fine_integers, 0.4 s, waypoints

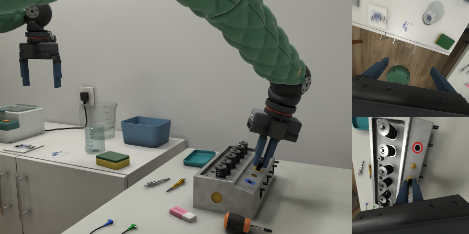R 848 -752 907, 2 26 -97, 35 -90 -24, 11. L 875 -78 1068, 0 0 -100, 0 -100 0, 110. Camera 33 -846 1182, 91 35 -20, 36 -93 0
84837,-75189,90675,-28365,-5133,-902,1113,87540,-7841,106771,-31389,-25,45,11000

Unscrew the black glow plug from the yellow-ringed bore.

84749,-75112,90740,-27994,-7062,-1190,0,87538,-7829,106843,-31405,-37,23,11000
